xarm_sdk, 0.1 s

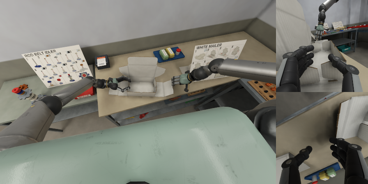R 470 -409 61, 35 15 -93, 21 95 23, 50, tips 0 -37 145, 23 28 145, 0 30 146, -23 35 146. L 511 -12 92, -21 -98 0, -95 20 -23, 39, tips 0 26 144, 23 -30 147, 0 -30 146, -23 -32 147. Base. Head -11 62. Camera 113 -15 696, 46 -9 -88, -18 -98 0
right.set_servo_cartesian([470.0, -408.6, 60.6, 166.0, 17.5, 163.3])
right.set_gripper_position(336)
right.move_thumb(0.0, -37.0, 145.2)
right.move_index(23.0, 28.5, 145.1)
right.move_middle(0.0, 30.4, 145.6)
right.move_ring(-23.0, 35.5, 146.4)
left.set_servo_cartesian([510.7, -12.0, 91.6, -89.2, -76.6, 167.1])
left.set_gripper_position(261)
left.move_thumb(0.0, 26.2, 144.1)
left.move_index(23.0, -30.4, 146.5)
left.move_middle(0.0, -30.2, 146.2)
left.move_ring(-23.0, -32.2, 146.9)
base.move(0.0, 0.0, 0.0)
head.move(-10.6, 61.9)

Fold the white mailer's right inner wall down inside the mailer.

right.set_servo_cartesian([470.9, -403.2, 56.0, 166.5, 17.4, 163.5])
right.set_gripper_position(443)
right.move_thumb(0.0, -37.5, 145.2)
right.move_index(23.0, 49.5, 147.1)
right.move_middle(0.0, 46.4, 147.6)
right.move_ring(-23.0, 36.0, 146.6)
left.set_servo_cartesian([508.9, -10.7, 80.7, -90.2, -77.5, 168.1])
left.set_gripper_position(298)
left.move_thumb(0.0, 31.8, 145.1)
left.move_index(23.0, -30.6, 146.5)
left.move_middle(0.0, -30.4, 146.2)
left.move_ring(-23.0, -29.8, 146.5)
